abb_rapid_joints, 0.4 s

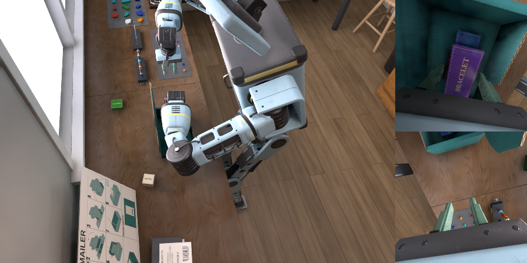R joints 106 62 -98 138 82 -84 -11, 321 -241 174, 0 0 -100, 100 -3 0, 36. L joints 88 14 -101 110 66 -83 7, 328 2 50, 0 0 -100, -100 3 0, 71. Torso joints 468. Base. Camera 433 839 1252, -13 -55 -82, -98 19 3
T_ROB_R: MoveAbsJ [106.4,61.8,-98.0,138.3,82.2,-84.3,-11.4], vmax, fine, tool0;
T_ROB_R: g_MoveTo 36.0;
T_ROB_L: MoveAbsJ [88.2,14.5,-100.5,110.3,65.9,-82.7,7.5], vmax, fine, tool0;
T_ROB_L: g_MoveTo 71.3;
Set_torso [468.4];
Set_base [0.0,0.0,0.0];

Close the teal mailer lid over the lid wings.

T_ROB_R: MoveAbsJ [106.3,61.6,-98.1,138.2,82.1,-84.3,-11.3], vmax, fine, tool0;
T_ROB_L: MoveAbsJ [93.5,24.9,-95.8,124.5,71.2,-84.4,9.0], vmax, fine, tool0;
T_ROB_L: g_MoveTo 65.3;
